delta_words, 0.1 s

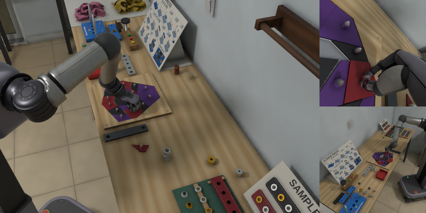R -125 980 1030, 1 100 0, 99 -1 -10, 2, tips 13 28 105, 14 49 106, 5 37 58, -8 35 52. Base. Camera 1002, -1 68 73, 100 1 0

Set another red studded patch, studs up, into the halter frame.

R down 2 close 2t499501500m500500500r500500500 B500500500
